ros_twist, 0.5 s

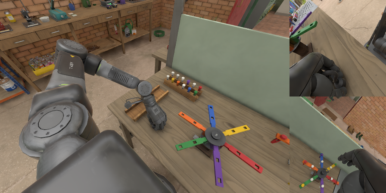R 415 -286 510, 0 0 -100, 100 0 0, 96, tips 15 -12 123, 21 106 124, 4 106 125, -13 107 122, -28 104 102. L 293 233 15, 0 0 -100, 10 99 0, 21, tips 15 -27 125, 21 -63 126, 4 -62 126, -13 -60 122, -28 -65 110. Base. Head 45 48. Camera 57 56 588, 46 47 -75, 71 -71 -2

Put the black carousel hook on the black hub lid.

right_twist: {linear: {x: 0.000, y: 0.000, z: 0.000}, angular: {x: 0.00, y: 0.00, z: 0.00}}
right_gripper: {position: 0.096}
right_thumb: {thumb_x: 0.000, thumb_y: 0.000, thumb_z: 0.000}
right_index: {index_x: 0.000, index_y: 0.000, index_z: 0.000}
right_middle: {middle_x: 0.000, middle_y: 0.000, middle_z: 0.000}
right_ring: {ring_x: 0.000, ring_y: 0.000, ring_z: 0.000}
right_little: {little_x: 0.000, little_y: 0.000, little_z: 0.000}
left_twist: {linear: {x: 0.002, y: -0.002, z: 0.111}, angular: {x: 0.00, y: 0.00, z: 0.02}}
left_gripper: {position: 0.004}
left_thumb: {thumb_x: 0.002, thumb_y: -0.018, thumb_z: -0.006}
left_index: {index_x: -0.001, index_y: 0.008, index_z: -0.004}
left_middle: {middle_x: 0.000, middle_y: 0.000, middle_z: -0.001}
left_ring: {ring_x: 0.000, ring_y: 0.002, ring_z: 0.000}
left_little: {little_x: 0.000, little_y: 0.009, little_z: 0.000}
cmd_vel: {linear: {x: 0.000, y: 0.000}, angular: {z: 0.000}}
head: {pan: 0.00, tilt: 0.00}
